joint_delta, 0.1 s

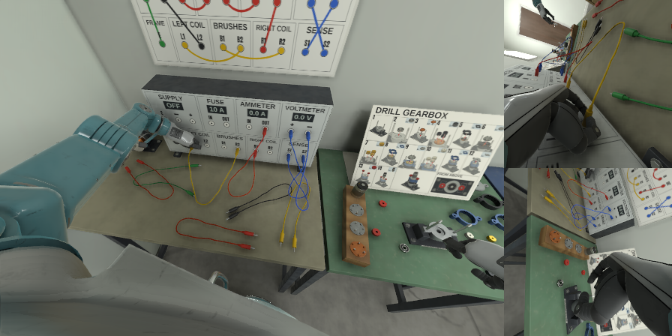R joints -8 30 25 130 52 -83 -51, 373 -372 163, 30 -26 -92, 66 75 1, 11, tips 18 28 106, 17 66 108, 6 43 74. L joints 60 36 -26 11 91 -75 -144, 555 461 64, 48 2 -87, -4 100 0, 0, tips 23 -39 103, 19 -58 107, 6 -45 63. Torso joints 406. Base. Head 21 51. Camera 106 26 618, 60 23 -77, 36 -93 0

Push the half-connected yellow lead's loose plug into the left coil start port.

R506502495497498499502501t500500500i500500499m500500500 L512495517486484503490500t498478485i505524482m500500500 B500500500
